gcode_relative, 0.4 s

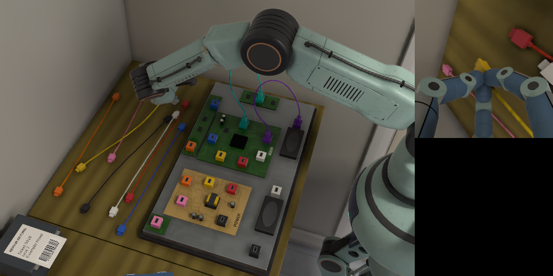R 653 -176 878, 10 -66 -74, 12 75 -65, 0, tips 0 -8 146, 9 3 146, -5 3 147. Base. Camera 208 786 1907, 21 -61 -76, -95 -33 0

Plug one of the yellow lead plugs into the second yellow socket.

G91 G1 X-51.1 Y37.0 Z16.9 A21.4 B-8.5 C-15.8 S0.0
